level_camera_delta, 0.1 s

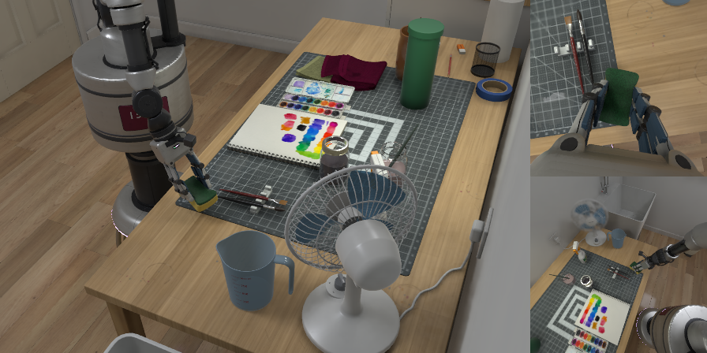R -218 947 1105, 35 92 -18, -73 15 -67, 46. Camera 1032, -2 64 77, 100 4 0

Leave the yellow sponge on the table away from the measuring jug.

R471507447498507504498
